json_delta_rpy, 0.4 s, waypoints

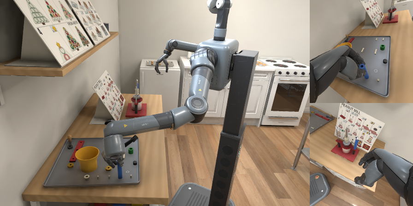R 514 -255 273, -32 13 -94, 83 51 -21, 40, tips 17 18 124, 26 75 125, 6 75 124, -15 75 121. L 261 636 98, -11 -36 -93, -96 29 0, 11, tips 16 -33 124, 25 -62 125, 6 -60 125, -13 -54 121. Base. Camera -257 1271 739, 44 -81 -40, -87 -49 3

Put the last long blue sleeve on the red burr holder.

{"right": {"position": {"x": 0.0, "y": -0.1, "z": 0.0}, "thumb": {"thumb_x": 0.1, "thumb_y": -0.3, "thumb_z": 0.1}, "index": {"index_x": -0.1, "index_y": 0.4, "index_z": 0.1}, "middle": {"middle_x": 0.0, "middle_y": -0.3, "middle_z": -0.3}, "ring": {"ring_x": -0.4, "ring_y": 0.4, "ring_z": 0.0}}, "left": {"position": {"x": -0.2, "y": 0.2, "z": 28.4}, "rotation": {"roll": 0.0, "pitch": -0.5, "yaw": 0.0}, "grip": 0.00, "thumb": {"thumb_x": 3.0, "thumb_y": -12.0, "thumb_z": -3.0}, "index": {"index_x": -1.0, "index_y": 9.3, "index_z": -2.8}, "middle": {"middle_x": 0.0, "middle_y": 3.7, "middle_z": -1.3}, "ring": {"ring_x": 0.4, "ring_y": 0.1, "ring_z": 0.0}}}
